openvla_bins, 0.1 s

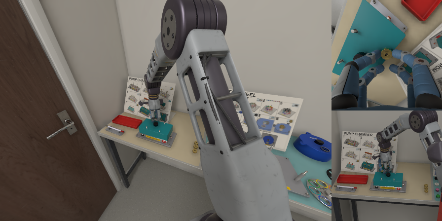R -70 51 734, 0 84 55, -27 -53 81, 21, tips 18 -18 146, 18 19 146, -18 13 145, -18 -13 145. Base. Head -18 33. Camera 541, 0 -84 -54

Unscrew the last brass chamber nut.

127 126 130 128 93 105 10 128 130 127 128 125 127 128 125 127 128 130 127 128 128 128 128 128
